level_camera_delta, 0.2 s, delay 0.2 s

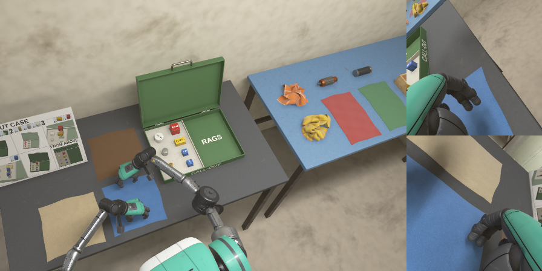R -175 1602 743, 0 100 -1, -93 -1 -37, 44, tips 15 17 124, 24 76 125, 6 77 125, -10 40 66, -21 39 60. L -112 1585 565, 1 100 0, -93 0 -38, 45, tips 15 -17 124, 23 -77 125, 6 -77 125, -10 -40 66, -21 -39 60. Base. Camera 1637, 10 83 54, 99 -12 0

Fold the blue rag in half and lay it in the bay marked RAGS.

R500503500500500500501t500500500i500499500m500499500r500500500l500500500 L507519504500500500501t500501500i500501500m500501500r500500500l501500500 B500500500
